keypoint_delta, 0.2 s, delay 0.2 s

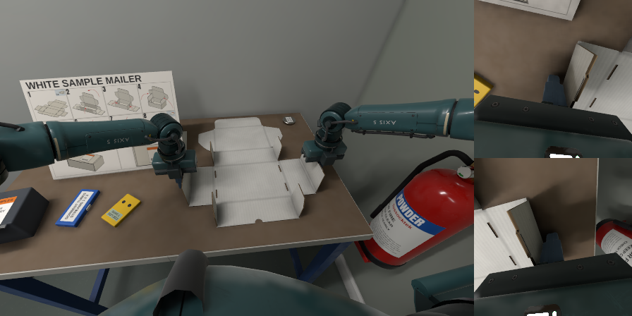R 254 489 430, 2 100 0, 99 -2 11, 0. L -169 490 381, -1 100 0, 99 1 11, 0. Base. Head -11 45. Camera 1306, 0 70 71, 100 0 0

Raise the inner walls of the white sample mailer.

R492505499499500502499500502 L509505501500499500500499500 B500500500
